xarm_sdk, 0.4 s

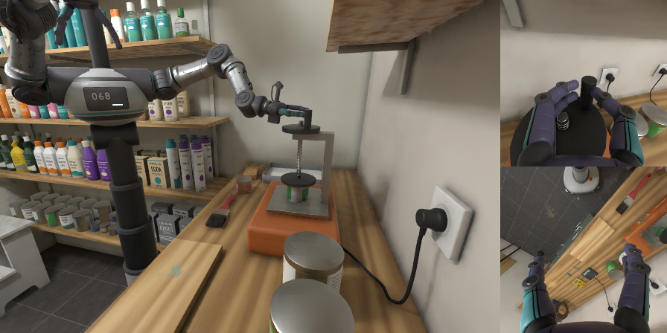R 356 -2 1396, 0 0 -100, 0 100 0, 83, tips 0 -50 96, 8 49 97, -8 49 97. L 503 428 1239, 89 44 -12, 45 -89 -1, 13, tips 0 14 96, 8 -11 97, -8 -11 97. Camera 950 28 1300, -83 45 -32, 48 88 -2
right.set_servo_cartesian([356.1, -1.6, 1395.7, 179.9, 0.1, -179.9])
right.set_gripper_position(850)
right.move_thumb(0.0, -49.8, 96.1)
right.move_index(7.6, 49.0, 96.9)
right.move_middle(-7.6, 49.0, 96.9)
left.set_servo_cartesian([503.2, 427.8, 1239.2, -177.4, -82.9, 24.0])
left.set_gripper_position(134)
left.move_thumb(0.0, 13.8, 95.8)
left.move_index(7.6, -10.6, 96.6)
left.move_middle(-7.6, -10.7, 96.7)

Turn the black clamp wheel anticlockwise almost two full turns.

right.set_servo_cartesian([358.0, -0.1, 1395.3, 180.0, 0.0, -179.9])
left.set_servo_cartesian([501.1, 469.8, 1239.0, -179.5, -82.9, 30.3])
left.set_gripper_position(45)
left.move_thumb(0.0, 14.1, 96.5)
left.move_index(7.6, -12.6, 96.8)
left.move_middle(-7.6, -12.6, 96.8)
